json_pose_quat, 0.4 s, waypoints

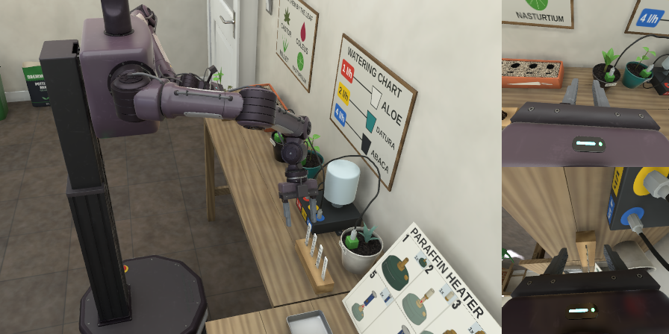R 516 -321 85, 0 -53 -85, 100 1 0, 70. L 458 240 207, 92 -7 -39, -7 -100 0, 27. Base. Camera 81 -1251 1000, 23 78 -58, 97 -26 3
{"right": {"position": [0.516, -0.321, 0.085], "rotation": [0.193, 0.678, 0.682, -0.195], "gripper": 0.070}, "left": {"position": [0.458, 0.240, 0.207], "rotation": [0.022, 0.833, -0.030, 0.552], "gripper": 0.027}, "base": [0.000, 0.000, 0.000]}

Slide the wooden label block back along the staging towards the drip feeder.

{"right": {"position": [0.517, -0.352, 0.033], "rotation": [0.193, 0.680, 0.679, -0.197]}, "left": {"rotation": [0.021, 0.833, -0.030, 0.552]}}
